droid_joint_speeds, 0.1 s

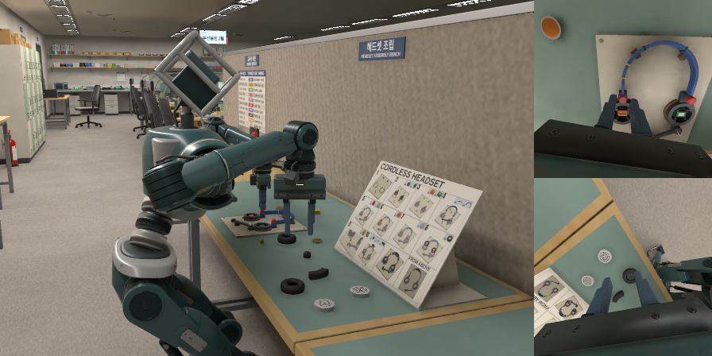R joints 77 120 -55 130 -69 104 -56, 198 -452 182, 0 0 -100, -94 35 0, 39. L joints 104 61 -107 134 -88 82 60, 327 214 55, 0 0 -100, -20 -98 0, 23. Torso joints 273. Base. Camera -196 -1419 517, 31 93 -21, 95 -31 0

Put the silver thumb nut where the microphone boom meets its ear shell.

[0.00, 0.00, 0.00, 0.00, 0.00, 0.00, 0.00, 0.64, 0.06, -0.33, 0.18, -0.35, 0.14, 0.04, 0.03, 0.69, 0.000, 0.000, 0.000, 0.00]
